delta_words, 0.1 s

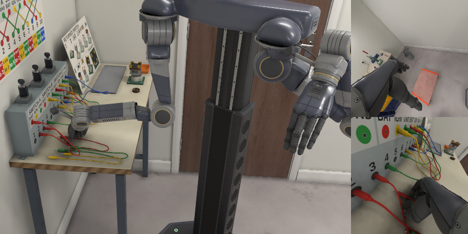R -404 890 1314, -36 93 0, -1 0 100, 6, tips 18 32 105, 18 62 107, 6 43 74, -10 40 66, -21 39 60. L 321 480 765, 0 100 0, 58 0 81, 96, tips 15 12 123, 21 -106 124, 4 -106 125, -13 -107 122, -28 -104 102. Base. Camera 885, 2 50 87, 100 -5 0

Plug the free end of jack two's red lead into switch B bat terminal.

R left 1 tipaway 0 open 1t498499501i499501502m500500500r500500500l500500500 L right 0 tipaway 0 B500500500
